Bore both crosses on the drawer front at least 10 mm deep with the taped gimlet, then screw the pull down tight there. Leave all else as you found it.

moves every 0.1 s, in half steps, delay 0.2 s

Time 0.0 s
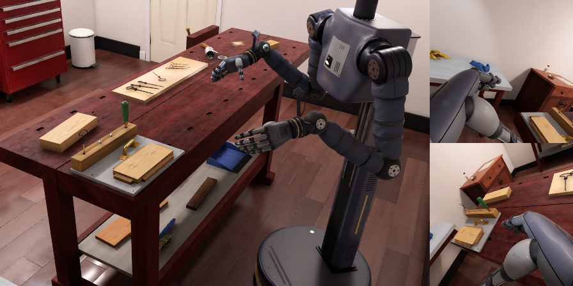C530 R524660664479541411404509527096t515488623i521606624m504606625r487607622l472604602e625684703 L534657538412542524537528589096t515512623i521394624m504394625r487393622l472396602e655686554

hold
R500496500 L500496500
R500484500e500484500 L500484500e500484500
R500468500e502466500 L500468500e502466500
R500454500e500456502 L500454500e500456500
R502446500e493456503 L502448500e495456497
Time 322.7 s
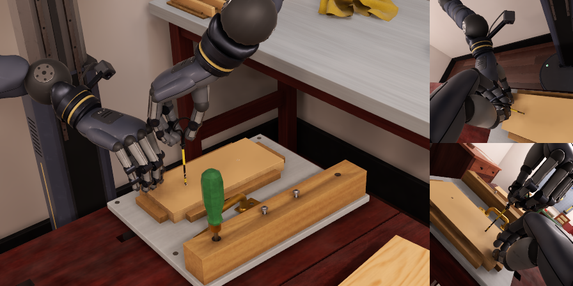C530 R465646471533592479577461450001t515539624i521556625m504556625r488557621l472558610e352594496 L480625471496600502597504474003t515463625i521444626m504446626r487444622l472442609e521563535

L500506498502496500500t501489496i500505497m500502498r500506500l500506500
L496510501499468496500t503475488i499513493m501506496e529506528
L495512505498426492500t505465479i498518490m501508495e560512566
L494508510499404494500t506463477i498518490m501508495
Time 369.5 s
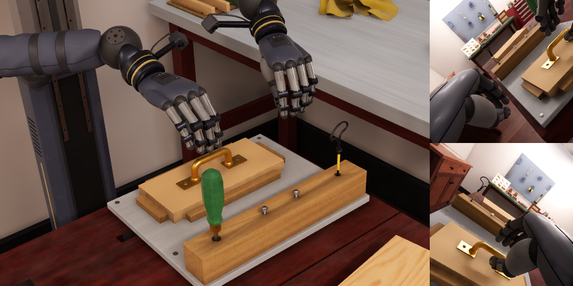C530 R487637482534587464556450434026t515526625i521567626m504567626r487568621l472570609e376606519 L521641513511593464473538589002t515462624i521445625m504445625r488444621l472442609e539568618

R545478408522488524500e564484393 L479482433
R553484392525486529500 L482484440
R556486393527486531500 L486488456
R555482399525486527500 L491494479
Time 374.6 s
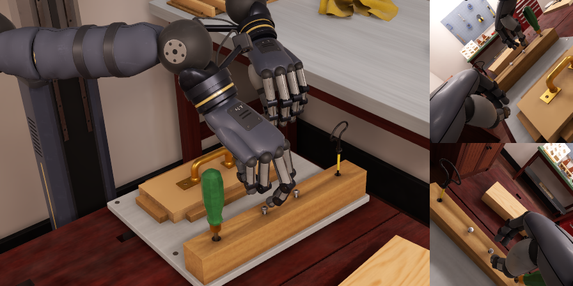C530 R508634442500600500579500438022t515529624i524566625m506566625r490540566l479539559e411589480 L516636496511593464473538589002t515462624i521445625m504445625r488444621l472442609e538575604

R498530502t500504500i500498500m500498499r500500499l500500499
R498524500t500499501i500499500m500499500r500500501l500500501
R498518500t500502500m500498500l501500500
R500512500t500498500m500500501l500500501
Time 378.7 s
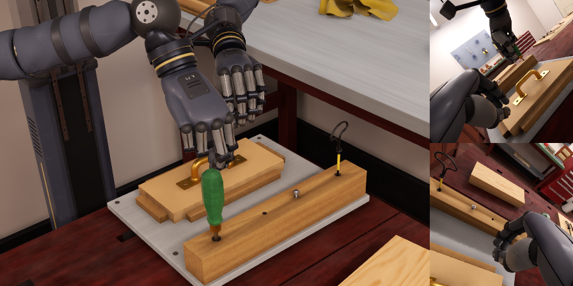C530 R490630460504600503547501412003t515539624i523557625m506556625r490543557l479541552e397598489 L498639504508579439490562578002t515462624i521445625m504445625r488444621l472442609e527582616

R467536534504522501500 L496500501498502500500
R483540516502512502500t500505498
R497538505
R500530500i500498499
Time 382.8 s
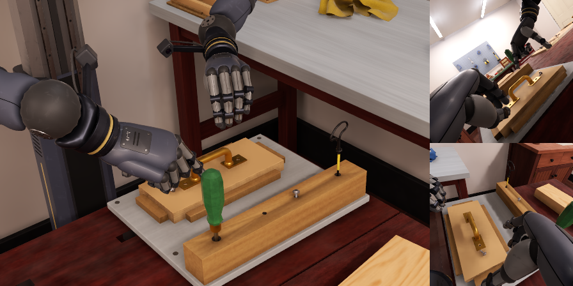C530 R473635459507587550599500486070t515489623i516605624m506544580r490540566l478539560e373585468 L494640505506574433494567574002t515462624i521445625m504445625r488444621l472442609e526584617

R502512508t500515501i499489502
R501524514t500515499i499489502
R501526514t500512494i500487496
R503520512t501511487i501490493
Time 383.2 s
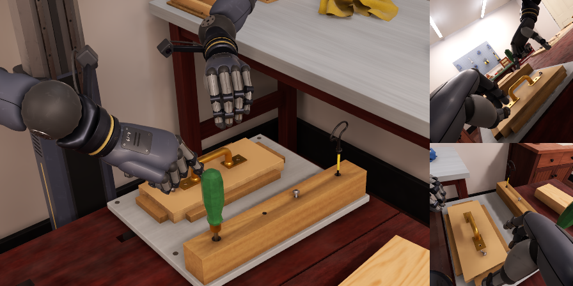C530 R473636460507587549599500486061t515496624i515600625m506543575r490540566l478539560e373585469 L494640505506574433494567574002t515462624i521445625m504445625r488444621l472442609e526584617

R502510508t501510484i501489486
Rt501510488i501489485
Rt501512494i501490490
Rt501510498i501490496
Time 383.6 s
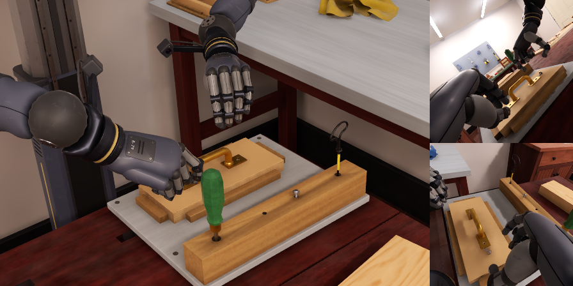C530 R473640462507587550599500486036t516513613i515584618m506543574r490540566l478539560e374587471 L494640505506574433494567574002t515462624i521445625m504445625r488444621l472442609e526584617

Rt501511499i501490499
Rt499498499i500499499l501500499
Rt500499499i501498498m500500497r500500498l501500498
Rt500499500i500496500m501500500r500500501l501500500
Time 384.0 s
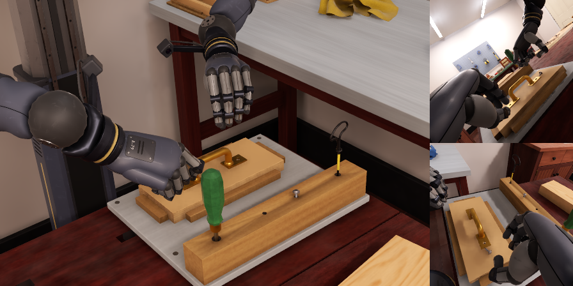C530 R473640462507587550599500486016t517525606i517570608m506543574r490540566l478539560e374587471 L494640505506574433494567574002t515462624i521445625m504445625r488444621l472442609e526584617

Ri501496501m500500501r500500501
Rt500504501i500496501l500500501
Rt500502500i500499500
Rt500502499i500497499m500500499r500500499l500500499
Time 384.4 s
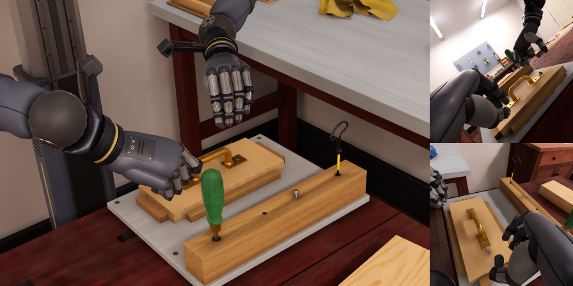C530 R473640462507587550599500486014t517525606i517566608m506543574r490540566l479539559e374587471 L494640505506574433494567574002t515462624i521445625m504445625r488444621l472442609e526584617

Rt500501500i500499500m500501500r499500500l500499500
Ri500498500r500500499l500500499
Rt501503500i501496499m500500497r500501498l500500498
Rt500501500i500499500m500500501r500501500l500501500
Ri500501500m500500501r500500501l500500501
hold
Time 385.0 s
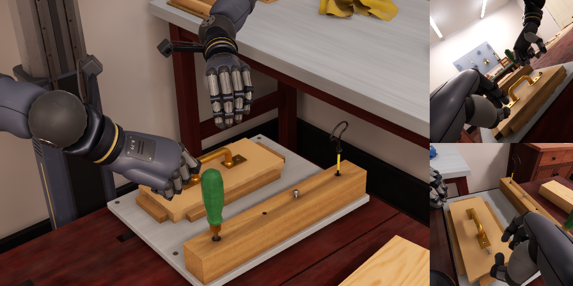C530 R473640462507587550599500486010t517529606i518563608m506544573r490540565l479539559e374587471 L494640505506574433494567574002t515462624i521445625m504445625r488444621l472442609e526584617

hold
hold
R499508506496516501500
R499514515494532501500
R499516523493544504500t501500500
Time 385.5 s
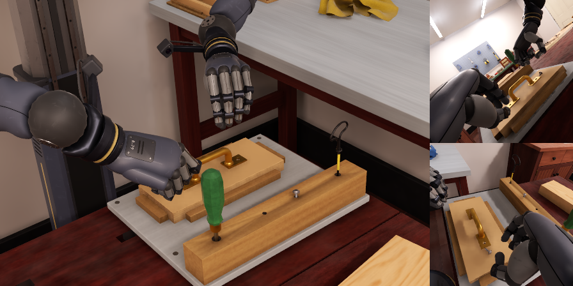C530 R473641462507587549599500485010t517529606i518564608m506544574r490540566l478539560e374587471 L494640505506574433494567574002t515462624i521445625m504445625r488444621l472442609e526584617

R501518524491548504500
R502518520490540502500
R501518512494528501500
R501518504
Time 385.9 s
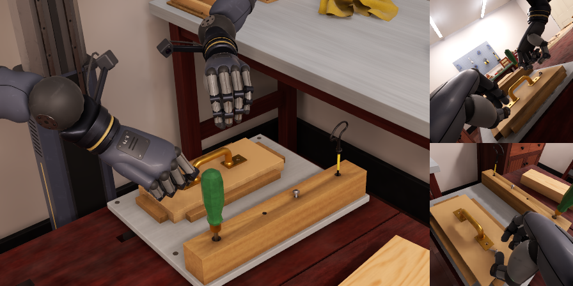C530 R473645467519590540589501455010t518529606i518564608m506544574r490540566l478539560e366590477 L494640505506574433494567574002t515462624i521445625m504445625r488444621l472442609e526584617

R500518502500504500500
R500512500
hold
hold
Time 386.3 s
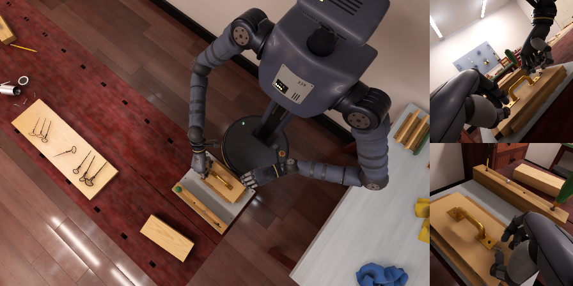C574 R499788305540590487468500405010t518529606i518564608m506544574r490540566l478539560e489733414 L540780294436574479571567523002t515462624i521445625m504445625r488444621l472442609e656723289

hold
R500506498
R502512498
R502514500
R500512500
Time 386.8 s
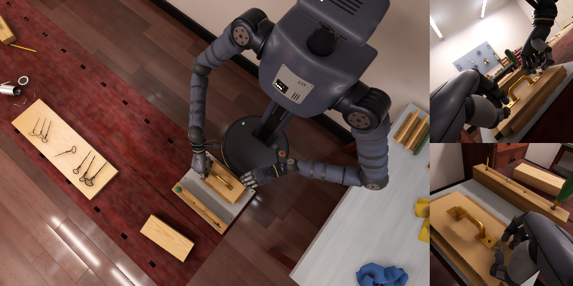C574 R499789305540591486468500405010t518529606i518564608m506544574r490540566l478539560e489733414 L540780294436574479571567523002t515462624i521445625m504445625r488444621l472442609e656723289

R500506500
hold
Rt499500500
hold
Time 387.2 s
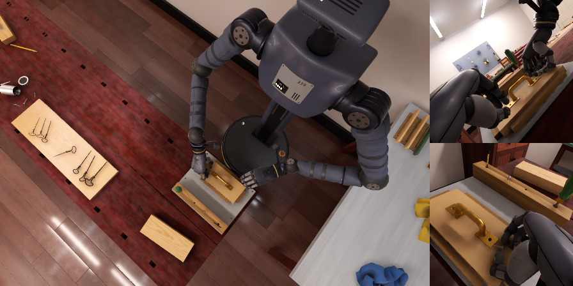C574 R499791304540590486468500405010t518529606i518564607m506544574r490540566l478539560e489734413 L540780294436574479571567523002t515462624i521445625m504445625r488444621l472442609e656723289

Rt499504500i500497500
Rt500502500i500498500
R500500500t500504499i500497499m500500497r500500497l501500497
Rt500503499i500497499
R500500500m500500497r500500497
Rt500502499i500498499m500500497r500500497l501500498
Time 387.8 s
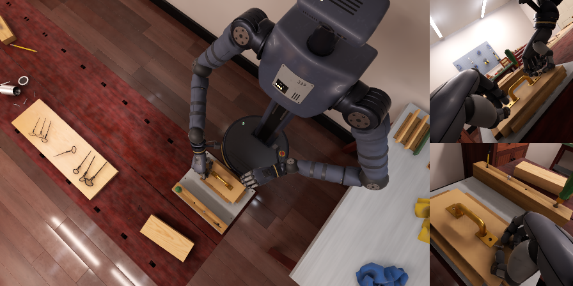C574 R499791305540591487468500405006t518532606i518562607m506544573r490540565l479539559e489734413 L540780294436574479571567523002t515462624i521445625m504445625r488444621l472442609e656723289

Rt500500501i500498501m500500503r500500503l500500503
Rt499502501i500497501
Rt499503501i500497501
Rt500503501i501496501
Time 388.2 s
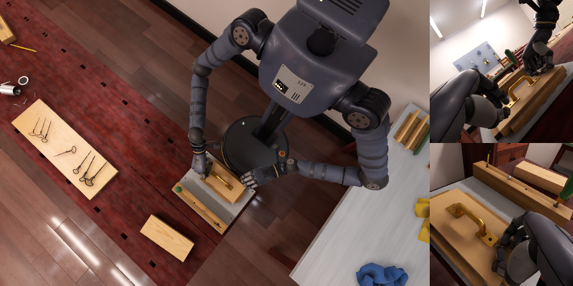C574 R499791305540591487468500405002t518535605i518560607m506543570r490540563l479539557e489734413 L540780294436574479571567523002t515462624i521445625m504445625r488444621l472442609e656723289

Rt500498500i500499500
Rt500500499i500498499m500500499r500500499l500500499
R500498500t500502498i500497497m500500497r500500497l500500497
R500492500t501503498l501500497
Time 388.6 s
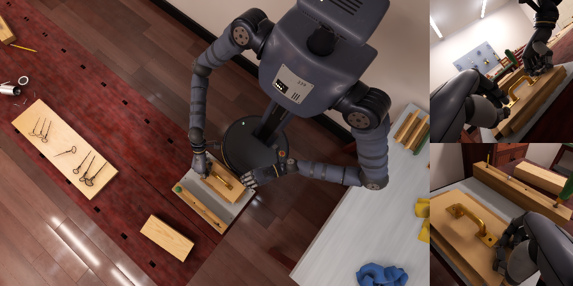C574 R499790304540591486468500405000t517536607i519557609m506543574r490540566l479539560e489734413 L540780294436574479571567523002t515462624i521445625m504445625r488444621l472442609e656723289

R500486500t501504499m500500497r500500497
R500484500t500503500i500498500m500500497r500500497l501501498
R500484500t500501500i500499500m500500497l500500498
R500482500m500500497r500501498l500501498
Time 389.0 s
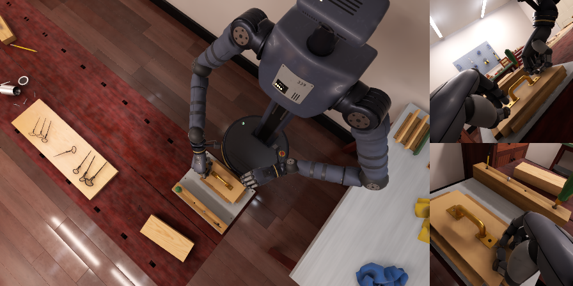C574 R499789304540590486468500405000t518536605i519556607m506544571r490540563l479539557e489733413 L540780294436574479571567523002t515462624i521445625m504445625r488444621l472442609e656723289

R500482500t500501499i500498499m500500499
R500484500
hold
hold
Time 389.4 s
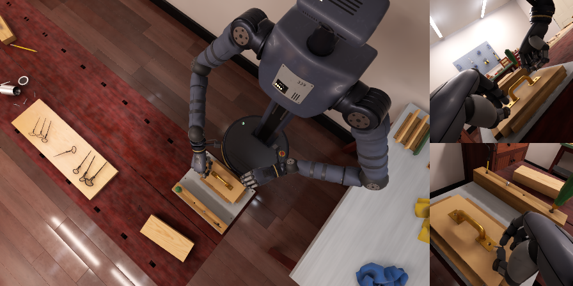C574 R499785305540591487468500405000t518536606i519556608m506544567r490541560l479540555e488733414 L540780294436574479571567523002t515462624i521445625m504445625r488444621l472442609e656723289

hold
hold
R498494502500482506500
R498490504502464512500
R496486504502450516500
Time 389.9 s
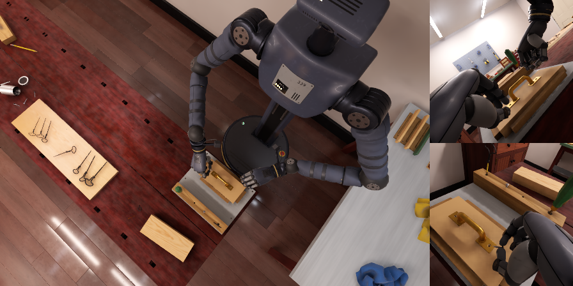C574 R499784304540590486468500405000t518536606i519556607m506544568r490541560l479540554e488733414 L540780294436574479571567523002t515462624i521445625m504445625r488444621l472442609e656723289

R496486504500440518500
R498488504496436522500
R502492504492438526500
R504496502488438528500
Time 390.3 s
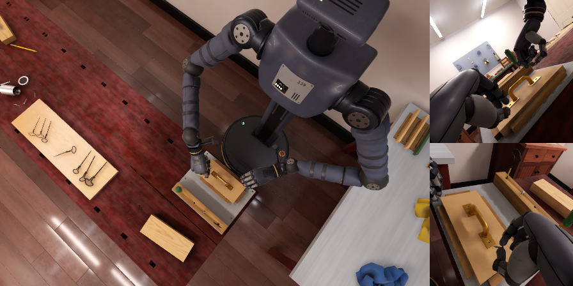C574 R498782306532595500502499400000t518536606i519556607m506544568r490541560l479540554e479726409 L540780294436574479571567523002t515462624i521445625m504445625r488444621l472442609e656723289

R504498502486438528500
R506498502484438528500
R504500502484438528500
R504500502478442528500
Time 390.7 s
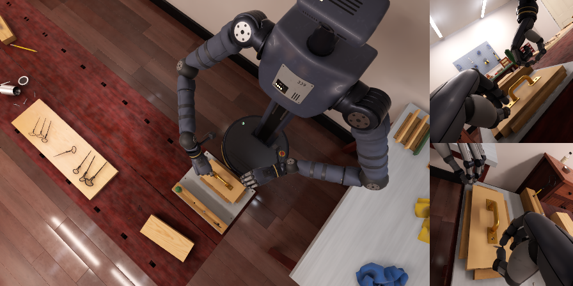C574 R498781306511599502547496412000t518536606i519556607m506544568r490541560l479540554e474722403 L540780294436574479571567523002t515462624i521445625m504445625r488444621l472442609e656723289

R506500504470446526500
R508500506460450524500
R508500506454452520500t500502500
R506502506452454520500i500497499
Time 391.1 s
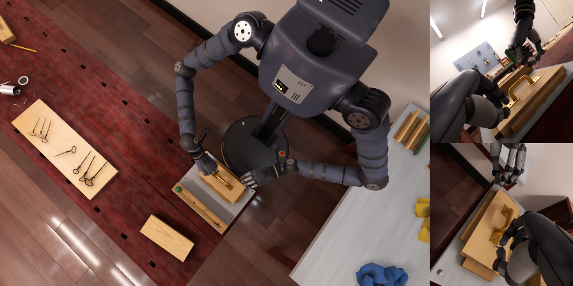C574 R498781306493599486581497441000t517536606i519556607m506544568r490541560l479540554e472720402 L540780294436574479571567523002t515462624i521445625m504445625r488444621l472442609e656723289

R504502502452454520500t501503499m500501499r499501499l500500499
R506506500450456517500t500502499i500498499
R508508498448458515500i500497499
R514510494444464507500i500498499m500500501l500500501
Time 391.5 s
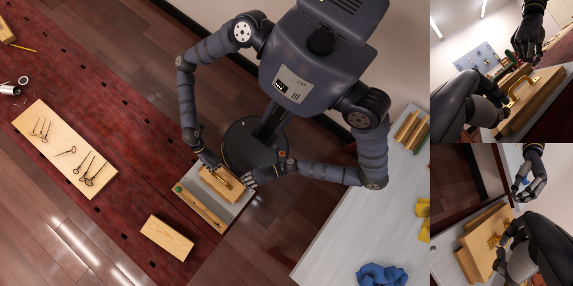C574 R500781306490586450596496474000t517536606i519556608m506544567r490541560l479540554e473721410 L540780294436574479571567523002t515462624i521445625m504445625r488444621l472442609e656723289

R518514488444470501500r500500501
R514516484458480500500
R508514482476488500500
R504512484490494500500
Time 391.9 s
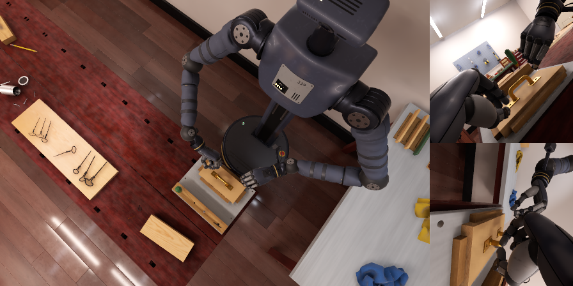C574 R503782304503559419600497502000t517536606i519556608m506544567r490542560l478540554e481727414 L540780294436574479571567523002t515462624i521445625m504445625r488444621l472442609e656723289

R502510486496498500500
hold
hold
hold
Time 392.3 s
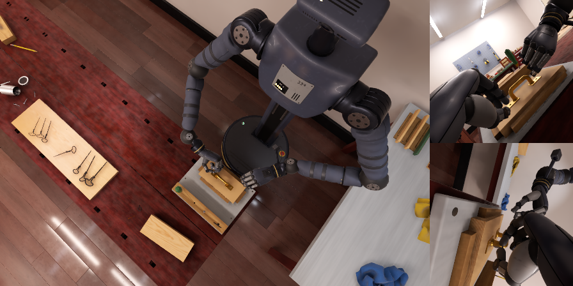C574 R504784300508549413600497507000t517537606i519556608m506544568r490541560l478540555e486731411 L540780294436574479571567523002t515462624i521445625m504445625r488444621l472442609e656723289

hold
R502504500
R502506498
R502508498
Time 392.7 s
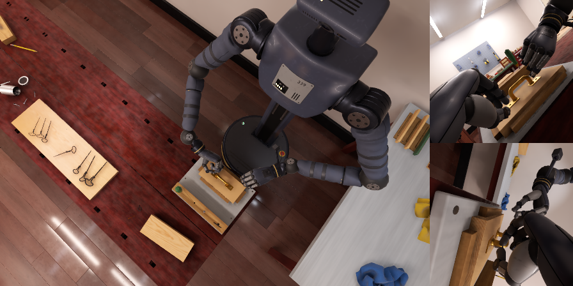C574 R504784300508549413600497507000t517537606i519556608m506544568r490541560l478540555e486731410 L540780294436574479571567523002t515462624i521445625m504445625r488444621l472442609e656723289

R500506500
R500506502
R500506500
hold
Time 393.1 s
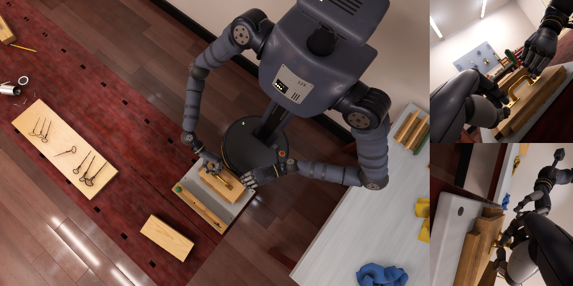C574 R505786299508549413600497507000t517537606i519556608m506544568r490541560l478540555e486732410 L540780294436574479571567523002t515462624i521445625m504445625r488444621l472442609e656723289

hold
hold
R500500500
R500502500
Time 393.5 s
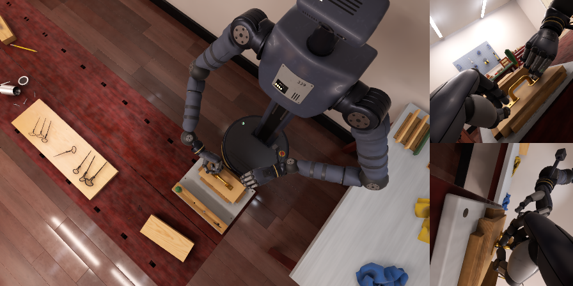C574 R504787299508549413600497507000t517537606i519556608m506544568r490541560l478540555e487732409 L540780294436574479571567523002t515462624i521445625m504445625r488444621l472442609e656723289

hold
R500502500
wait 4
R500502500
hold
hold
Rt501501500
Ri500499500
Rt500499500i500501500
Rt500498500i500502500
Rt500497500i500503500
Rt500497500
Rt500499500i499503500m500500502r500500502l500500502
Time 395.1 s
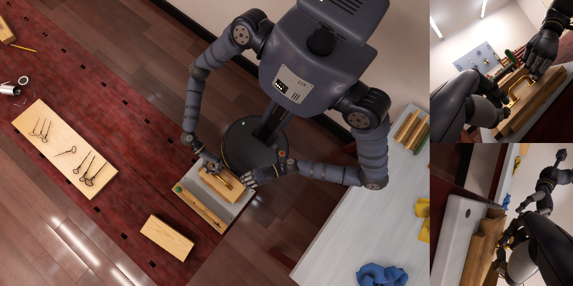C574 R504787300508549413600497507000t517536606i518557608m506544568r490541560l478540555e487732409 L540780294436574479571567523002t515462624i521445625m504445625r488444621l472442609e656723289

Rm500499504l501499503
Rt500498501i499503500m500499505r500500502
Rr500500502l501499503
Rm500500502r500500502l500500502
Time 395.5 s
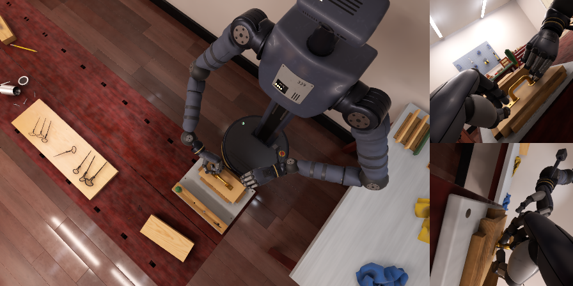C574 R504787299508549413600497507004t517534606i518561608m506544570r490541562l478540556e487732409 L540780294436574479571567523002t515462624i521445625m504445625r488444621l472442609e656723289

Rm500500502r500500502
Rt500499500i500501500l500500501
R500496506r500499501
R500490512
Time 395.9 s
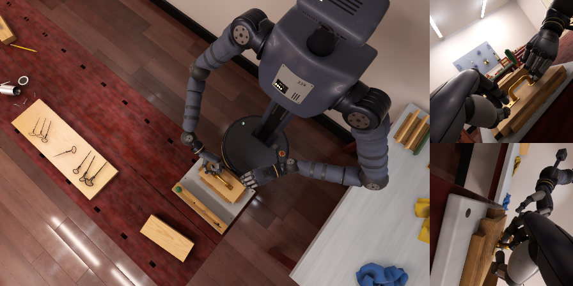C574 R504787299508549413600497507006t517532607i518563608m506543574r490541565l478539559e487732409 L540780294436574479571567523002t515462624i521445625m504445625r488444621l472442609e656723289

R500478518r500499501
R498470520
R498480514
hold
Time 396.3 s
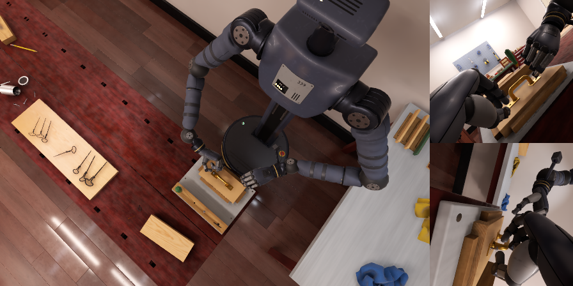C574 R504784302508549413600497507007t517531607i518564608m506543574r490540566l478539560e486731412 L540780294436574479571567523002t515462624i521445625m504445625r488444621l472442609e656723289

hold
hold
hold
R498488496514516500500 L512500490
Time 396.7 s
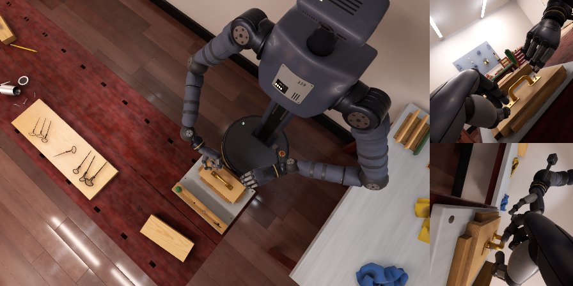C574 R504782303508549413600497507008t517531607i518564608m506543574r490540566l478539560e485730414 L540780294436574479571567523002t515462624i521445625m504445625r488444621l472442609e656723289

R496476492530530498500e460468508 L524500480
R498470490534536496500e444454497 L530500476
R498472488532536494500 L528500476
R498474488532536494500e474478484 L528500476
